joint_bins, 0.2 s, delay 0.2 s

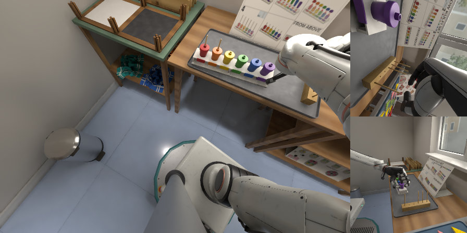R joints -17 -8 126 -106 56 22, 606 -72 171, 26 -89 -39, 96 28 0, 9, tips 24 44 155, 25 89 157, 9 61 105, -14 57 94, -30 55 84. Torso joints 270. Base. Camera -15 192 550, 28 23 -93, 63 -78 0

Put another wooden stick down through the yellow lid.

139 124 121 163 111 117 17 128 128 128 128 128 128 128 128 128 128 128 128 128 128 128 128 128 128 128
